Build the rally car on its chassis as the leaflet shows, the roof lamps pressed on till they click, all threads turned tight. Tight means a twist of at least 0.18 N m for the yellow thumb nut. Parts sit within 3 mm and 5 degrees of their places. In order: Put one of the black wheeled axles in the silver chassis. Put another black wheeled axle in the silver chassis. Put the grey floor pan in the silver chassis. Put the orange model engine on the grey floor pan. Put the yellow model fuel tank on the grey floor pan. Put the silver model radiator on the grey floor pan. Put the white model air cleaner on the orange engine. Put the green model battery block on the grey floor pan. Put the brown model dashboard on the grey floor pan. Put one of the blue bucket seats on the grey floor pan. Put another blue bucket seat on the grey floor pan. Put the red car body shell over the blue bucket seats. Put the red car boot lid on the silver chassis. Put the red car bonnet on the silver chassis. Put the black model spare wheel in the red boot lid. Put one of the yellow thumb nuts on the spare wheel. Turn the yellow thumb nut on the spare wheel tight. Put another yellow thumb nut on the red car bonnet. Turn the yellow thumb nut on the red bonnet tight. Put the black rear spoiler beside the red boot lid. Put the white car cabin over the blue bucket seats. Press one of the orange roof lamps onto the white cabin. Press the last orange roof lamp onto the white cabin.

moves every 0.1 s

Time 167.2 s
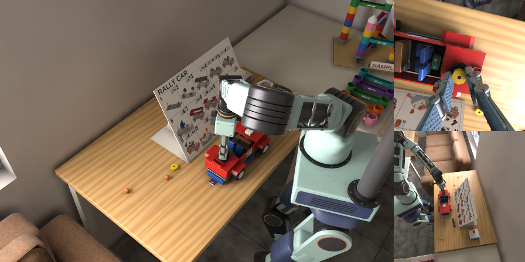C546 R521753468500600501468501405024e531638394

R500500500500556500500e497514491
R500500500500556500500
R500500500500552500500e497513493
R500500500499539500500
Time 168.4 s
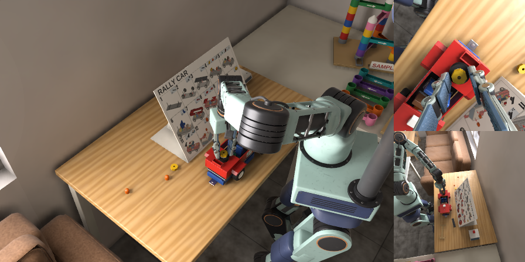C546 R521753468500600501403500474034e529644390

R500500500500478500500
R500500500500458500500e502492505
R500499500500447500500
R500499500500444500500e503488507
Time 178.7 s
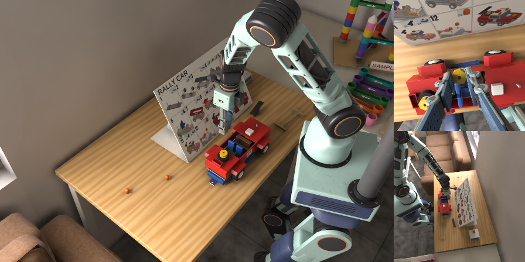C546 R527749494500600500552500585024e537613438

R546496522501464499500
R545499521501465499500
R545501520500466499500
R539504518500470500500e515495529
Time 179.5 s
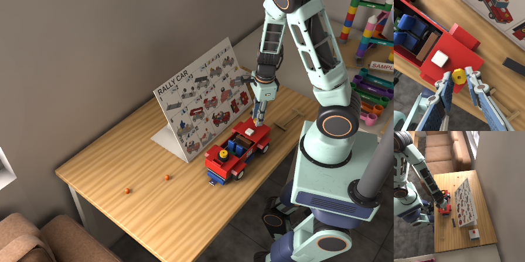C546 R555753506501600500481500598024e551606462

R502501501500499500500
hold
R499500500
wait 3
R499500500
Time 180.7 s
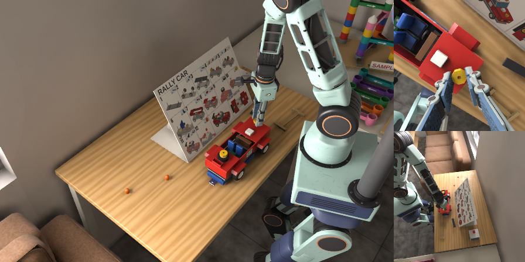C546 R555754506501600500481500598024e551607463

R500510500
R500508500
hold
hold
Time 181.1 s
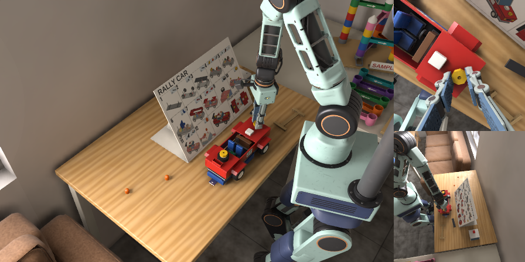C546 R555757506501600500481500598024e550608466

hold
R500501500500520500500
R500501500500540500500
R499501500500549500500e481508490
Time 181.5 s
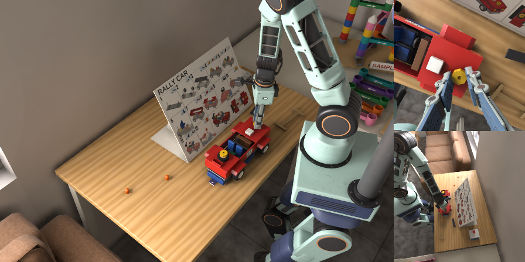C546 R555757506501600500510500599024e548609465

R499501500500554500500
R499500500500557500500
R499500500500557500500e480512488
R499500500500557500500
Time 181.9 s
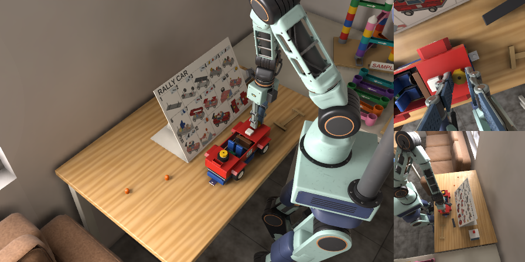C546 R555757506501600500580499560024e539613460

R499500500500557500500e480514487
R500500500500556500500
R500500500500556500500e482514488
R500500500500557500500
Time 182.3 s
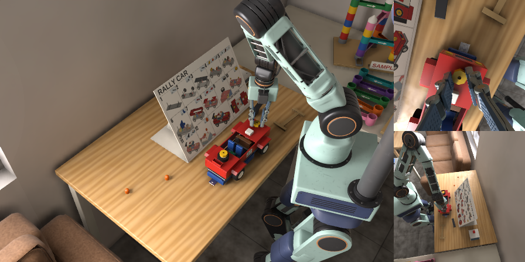C546 R555756506500600500598500479024e531619455

R499500500500556500500e483515489
R499500500500556500500
R499500500500555500500
R500500500500556500500e486514491
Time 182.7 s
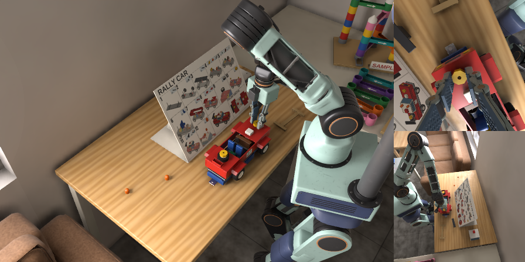C546 R555756506500600500548500413024e524625451

R500500500500556500500
R500500500500557500500e488515491
R499500500500557500500
R499500500500556500500
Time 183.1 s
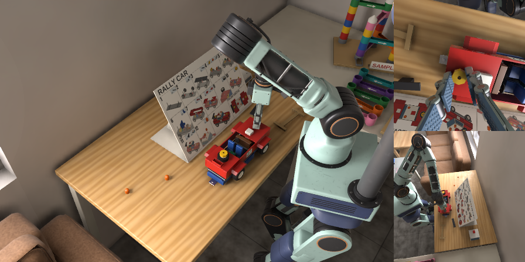C546 R554756506500600500466500406024e519632447

R499500500500556500500e490513493
R500500500500557500500
R500500500500558500500e491513494
R500500500500556500500
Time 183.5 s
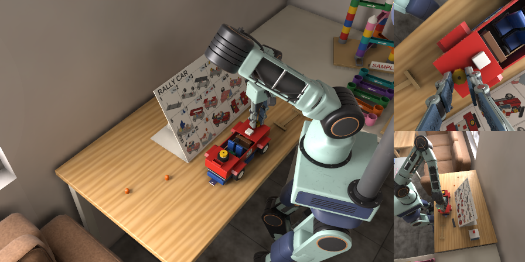C546 R554756506500600501407500464024e515637445

R500500500500556500500e492512494
R500500500500552500500
R500500500500545500500
R500500500500527500500
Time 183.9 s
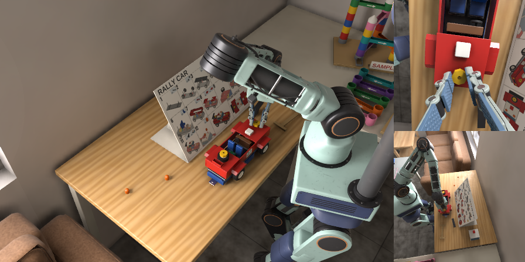C546 R554756507500600501408500538024e512641443

R500500500500510500500
R500500500500502500500
hold
R500500500500500500510
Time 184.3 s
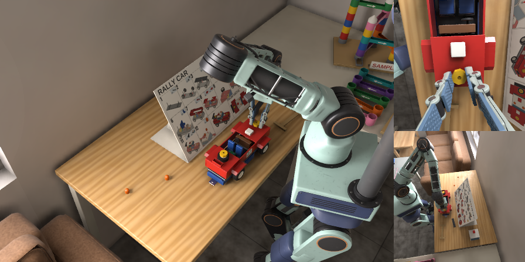C546 R554756507500600501412500547024e512641443

hold
hold
hold
R500500500500498500500
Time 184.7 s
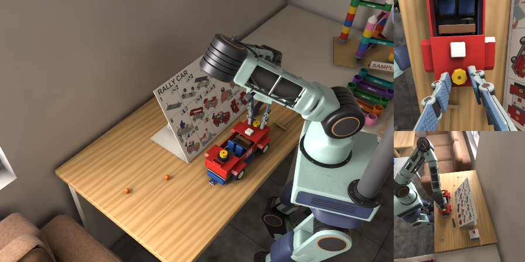C546 R554756507500600501412500547034e512641443

R500500500500487500500e499501499
R500500500500473500500
R500500500500459500500
R500500500500449500500e506490504
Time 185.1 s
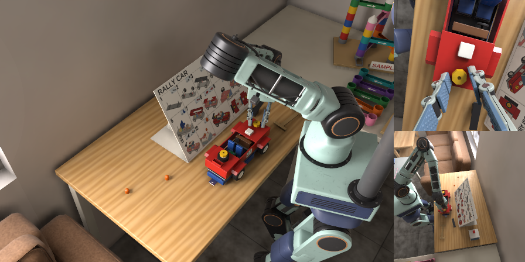C546 R554756506500600501401500510034e513640444

R500500501500445500500
R499500500500444500500
R499500500500443500500e508488505
R500500500500444500500
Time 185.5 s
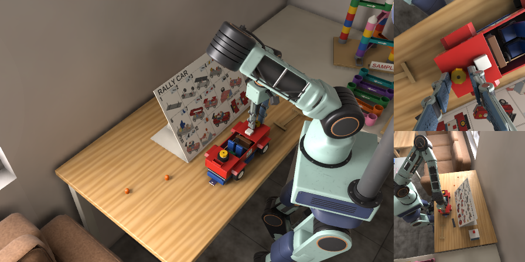C546 R554756507500600500426500433034e516635446

R500500500500444500500e508489506
R500499501500444500500
R500500500500445500500e510488506
R500500500500444500500
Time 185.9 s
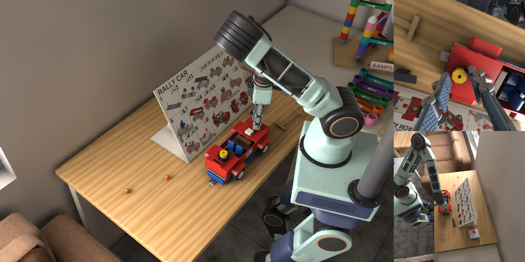C546 R554757507500600500502500400034e521629449

R500500500500444500500e511487508
R501500500500444500500
R500500500500444500500
R500500500500444500500e514487509
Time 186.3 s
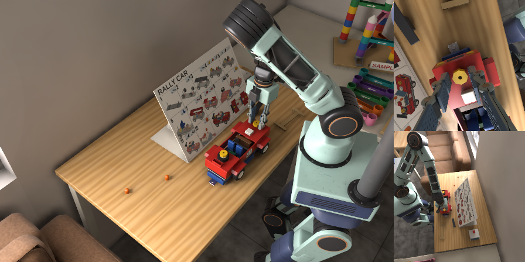C546 R554757507501600500576500436034e527623453

R500500500500444500500
R500500499500444500500
R500500500500444500500e516487510
R500500500500443500500
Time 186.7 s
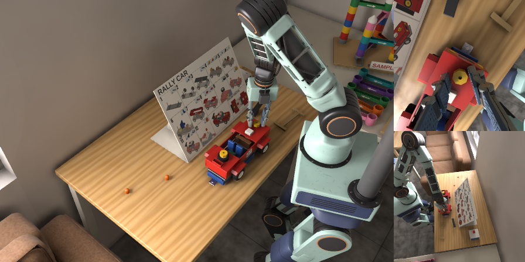C546 R554757507500600500599500515034e534617457

R500500500500444500500
R501500500500444500500e517489511
R500500500500445500500
R499500500500445500500
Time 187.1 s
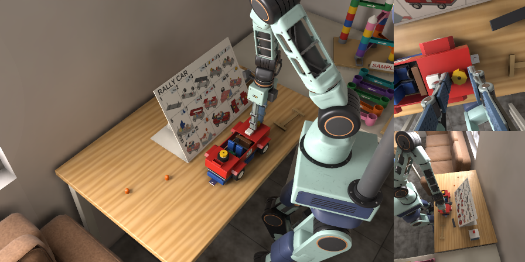C546 R554757506500600500553500584034e542612462

R500499500500444500500
R501499500500444500500e516493510
R500500500500444500500
R500501500500444500500
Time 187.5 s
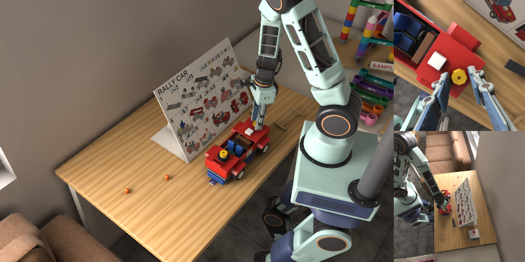C546 R554757506501600500472500596034e549608467

R500500500500446500500
R500500500500449500500
R500500500500464500500
R500500500500479500484
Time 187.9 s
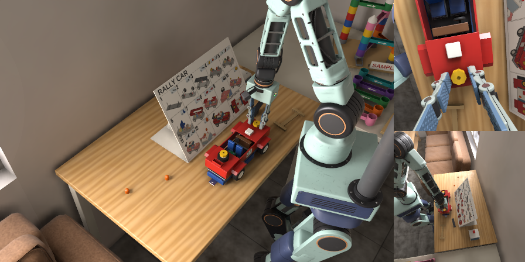C546 R555757506501600500416501554034e556607471

R500500499500490500500
hold
hold
hold
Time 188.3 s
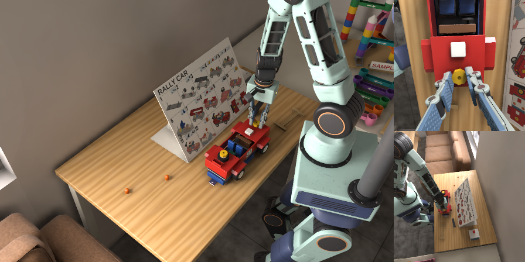C546 R555757506501600500411501546024e557606471

R499500500500501500491
R499500500500504500500
R500500500500521500500
R500500500500540500500
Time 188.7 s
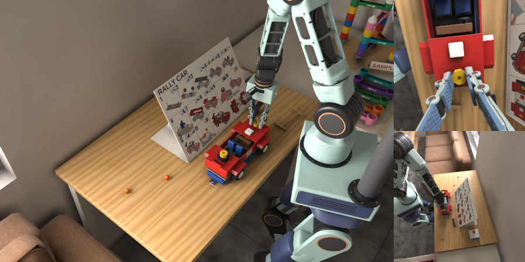C546 R555757506501600500419501558024e556607471

R500500500500550500500
R500500500500555500500e483506488
R499500500500556500500
R499500500500557500500
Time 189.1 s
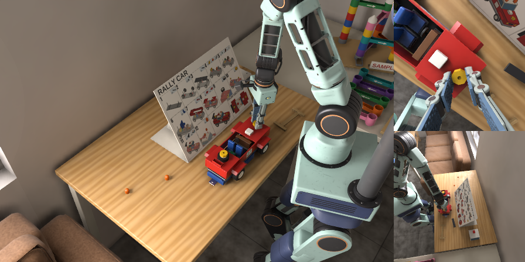C546 R555757506501600500485500599024e549609466

R500500500500556500500e481507489
R500500500500555500500
R500500500500556500500
R500500500500556500500e480511487
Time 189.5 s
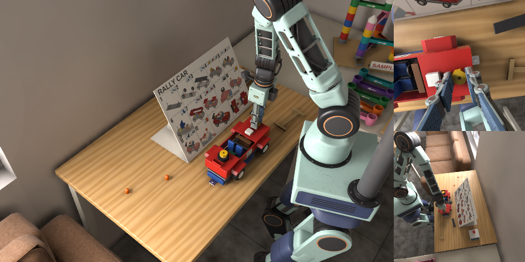C546 R554757506500600500564500577024e542612462

R500500500500557500500
R499500500500556500500
R499500500500555500500e481513487
R499500500500556500500
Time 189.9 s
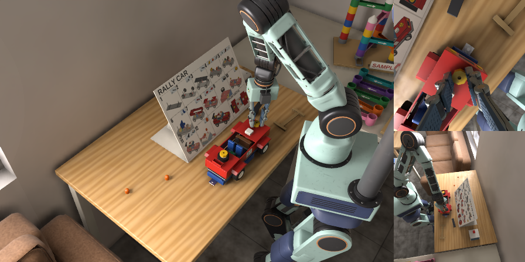C546 R554757507500600500600500501024e533618457

R500500500500556500500e483514489
R500499500500556500500
R500499500500556500500e484515489
R500500500500556500500
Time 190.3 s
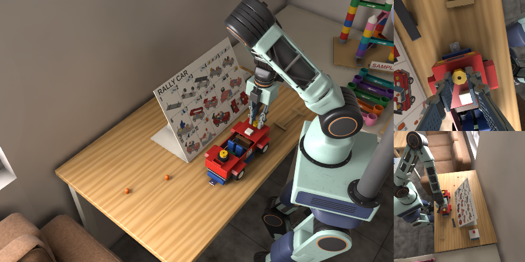C546 R554757507500600500568500426024e525624452

R500499500500557500500
R500499500500555500500e488514491
R500499500500557500500
R500499500500557500500
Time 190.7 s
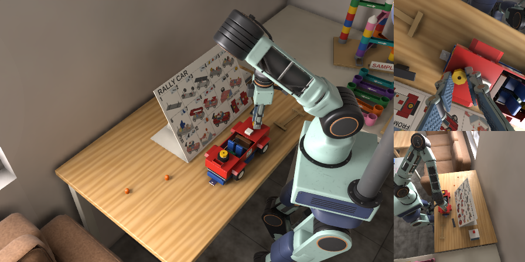C546 R554757507500600500489500401024e520630449

R500499500500557500500e490514492
R500499500500556500500
R500499500500557500500
R500499500500556500500e492512494
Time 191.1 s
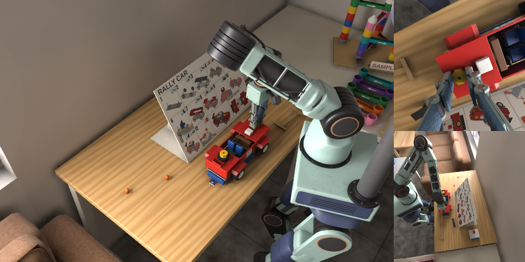C546 R554757507500600501418500443024e516635446

R500499500500556500500
R500499500500555500500e493512495
R500499500500553500500
R500499500500547500500
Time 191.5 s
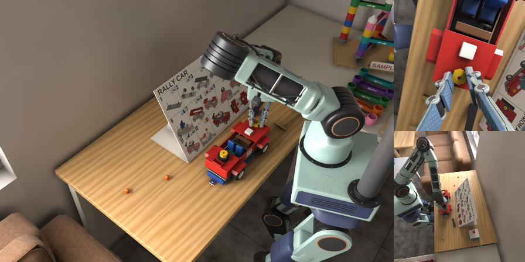C546 R554757507500600501403500522024e513641444

R500499500500529500500e497506498
hold
hold
R500499500500500500500
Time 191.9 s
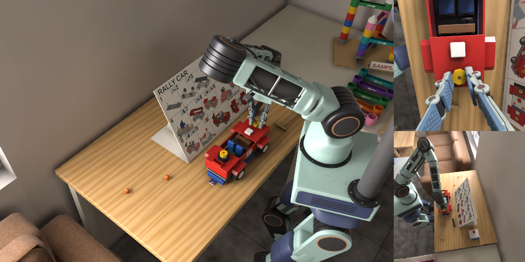C546 R554757507500600501411500547024e512642443

hold
R500499500500500500510
hold
hold
hold
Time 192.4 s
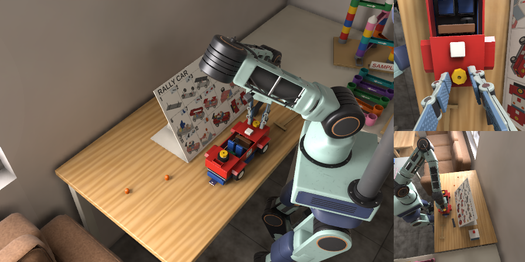C546 R554756507500600501412500547034e512642443

R500500500500498500500
R500500500500487500500
R500501500500473500500
R500501500500460500500e504494503
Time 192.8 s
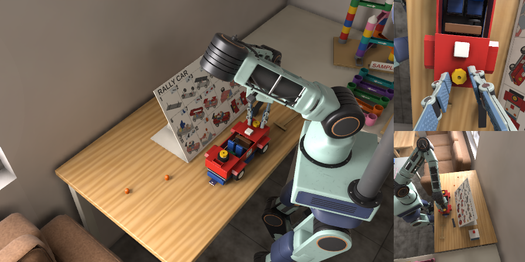C546 R554757507500600501404500527034e513640444

R500500500500449500500
R500500500500445500500e506490505
R500500500500444500500
R499500500500443500500
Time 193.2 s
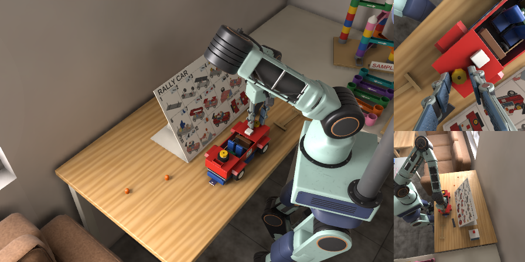C546 R554757507500600501414500450034e515636446

R499500500500444500500e507489505
R500500500500444500500
R500500500500444500500
R500500500500443500500e510488506
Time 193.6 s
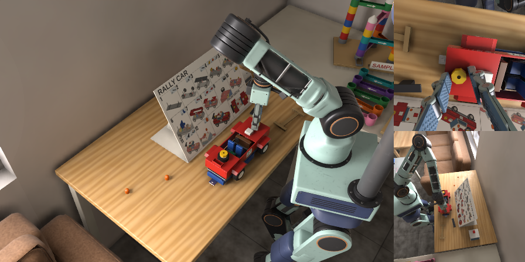C546 R554757507500600500481500402034e519630449

R500499500500444500500
R500500500500445500500e511487507
R501500500500445500500
R500500500500444500500e512487508
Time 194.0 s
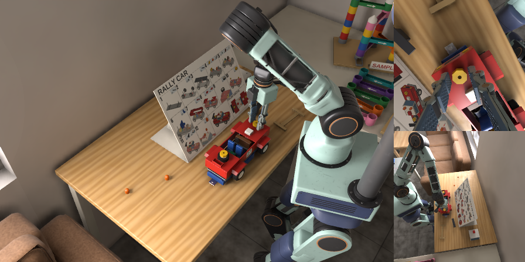C546 R554757507500600500561500421034e525625452

R500500500500444500500
R500500500500443500500
R501500500500445500500e515487509
R500499500500444500500
